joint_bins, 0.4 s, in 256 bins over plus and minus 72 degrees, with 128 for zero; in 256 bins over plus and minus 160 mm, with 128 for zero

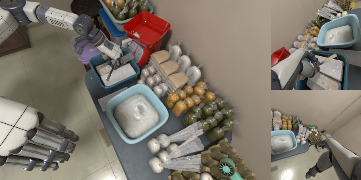R joints 130 -5 -86 53 -90 95 -122, 478 80 431, 0 0 -100, 100 0 0, 96, tips 15 -12 123, 21 106 124, 4 106 125, -13 107 122, -28 104 102. L joints 39 92 -43 91 90 -50 2, 439 464 134, 0 0 -100, -100 -3 0, 3, tips 15 -38 124, 23 -56 125, 7 -56 125, -10 -43 56, -22 -42 51. Torso joints 399. Camera 652 69 712, -11 46 -88, 96 29 3

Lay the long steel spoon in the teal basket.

128 128 128 128 128 128 128 255 128 128 128 128 128 128 128 128 128 128 128 128 128 128 128 126 128 126 128 128 131 128 0 128 128 128 128 128 128 128 128 128 128 128 128 128 128 128 128
